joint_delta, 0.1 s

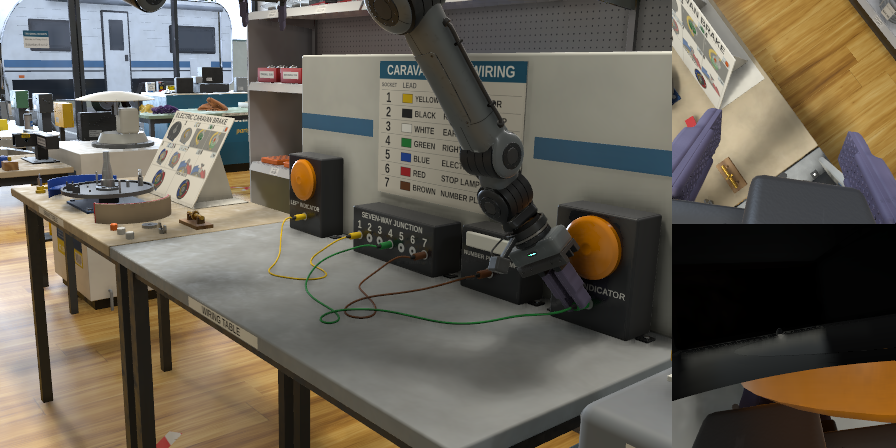R joints -15 61 -35 54 -6 -24 78, 193 -779 854, 15 -57 -81, -42 -77 47, 13. L joints 65 -3 -24 52 5 -92 27, 775 151 1337, 46 22 -86, 28 -96 -10, 94. Torso joints 669. Base. Camera -987 -899 1229, 88 42 -22, 43 -90 1

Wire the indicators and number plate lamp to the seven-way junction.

R524493500478498510486487 L506497501491500505500500
